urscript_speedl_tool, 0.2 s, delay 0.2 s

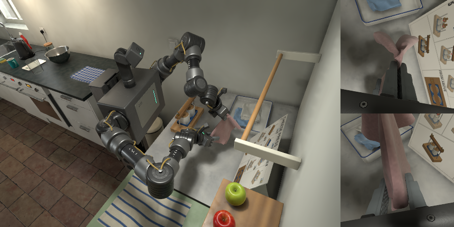R 121 877 762, 73 54 42, 52 -3 -85, 27. L 171 764 786, 38 91 19, 52 -3 -85, 3. Base. Camera 1026, -10 66 75, 99 14 0

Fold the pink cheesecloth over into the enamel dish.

speedl(in_tool([0.000, 0.000, 0.000, 0.00, 0.00, 0.00]), a=5) # right
rq_move(203) # right
speedl(in_tool([0.000, 0.000, 0.000, 0.00, 0.00, 0.00]), a=5) # left
rq_move(247) # left
set_base([0.000, 0.000, 0.00])
